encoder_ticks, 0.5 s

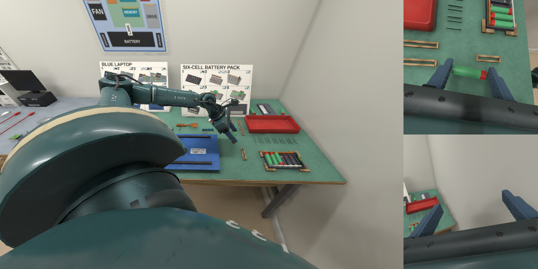R joints 30 126 -13 139 23 -12 -92, 431 -263 435, 93 35 -11, 37 -89 28, 110. L joints 66 82 -82 104 -73 41 -38, 475 343 72, 44 -47 -77, -73 -68 0, 64. Torso joints 355. Base. Head 53 42. Camera 79 67 490, 45 59 -67, 80 -60 0
2392,3479,1905,3630,2314,1913,1006,110,2798,2980,1119,3227,1221,2516,1614,64,355,0,0,2048,2652,2529

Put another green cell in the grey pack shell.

2392,3481,1906,3628,2316,1916,1006,110,2912,2770,1044,3237,925,2497,2044,53,354,0,0,2048,2650,2529
